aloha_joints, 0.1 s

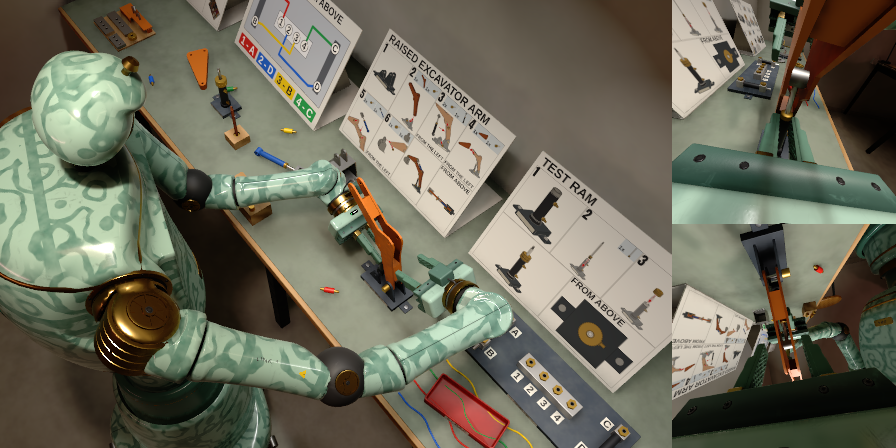R joints 64 28 -49 44 155 -119 -58, 545 -176 179, -25 85 -47, -96 -29 -2, 48. L joints 26 -9 -15 74 87 -71 125, 520 -93 113, 27 -93 -24, -96 -27 -2, 14. Torso joints 378. Base. Camera 183 -677 1267, 20 50 -84, 93 -37 0
[0.452, -0.155, -0.262, 1.295, 1.510, -1.235, 2.177, 0.13, 1.125, 0.484, -0.847, 0.775, 2.707, -2.072, -1.004, 0.44, 0.378, 0.000, 0.000, 0.000]

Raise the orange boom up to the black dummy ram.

[0.467, -0.108, -0.329, 1.295, 1.546, -1.175, 2.179, 0.00, 1.128, 0.482, -0.848, 0.772, 2.708, -2.073, -1.003, 0.44, 0.378, 0.000, 0.000, 0.000]
